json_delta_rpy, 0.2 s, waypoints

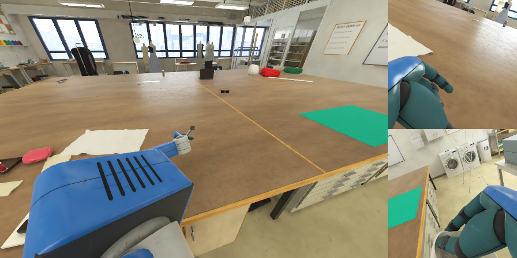R 649 -183 1252, 65 59 -48, 67 -74 0, 0, tips 17 41 124, 17 55 125, 6 45 63. L 437 641 942, 78 32 -54, 40 -92 3, 49, tips 16 -3 125, 15 -90 125, 6 -44 74. Base. Head 55 32. Camera 104 75 1409, 48 69 -53, 82 -57 0

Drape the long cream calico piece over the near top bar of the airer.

{"right": {"position": {"x": -0.2, "y": -0.3, "z": 0.4}, "thumb": {"thumb_x": -0.3, "thumb_y": 12.3, "thumb_z": -4.5}, "index": {"index_x": 1.8, "index_y": -14.8, "index_z": -6.0}, "middle": {"middle_x": 0.0, "middle_y": 0.0, "middle_z": 0.1}}, "left": {"position": {"x": -37.8, "y": 38.7, "z": -10.0}, "rotation": {"roll": -0.1, "pitch": 0.1, "yaw": 6.5}, "thumb": {"thumb_x": 0.0, "thumb_y": -0.1, "thumb_z": 0.0}, "index": {"index_x": -0.1, "index_y": -0.2, "index_z": 0.0}, "middle": {"middle_x": 0.0, "middle_y": -0.1, "middle_z": 0.0}}, "base": {"forward": 0.1, "left": 0.0, "turn_left": 0.0}}
